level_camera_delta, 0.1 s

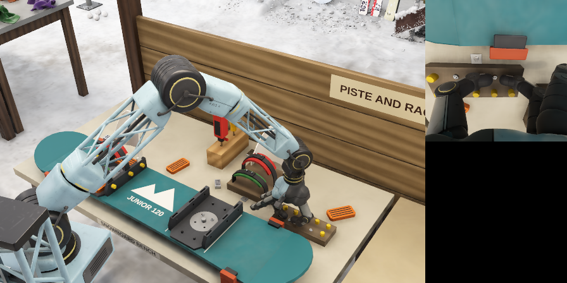R 179 1211 1237, -4 100 3, -79 -5 62, 12, tips 0 -19 158, 30 122 160, 0 16 160, -30 123 159. Base. Camera 1239, -4 58 81, 100 6 0

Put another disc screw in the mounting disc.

R499501500500500500492t500503501i500503497m500495500r500503498 B500500500
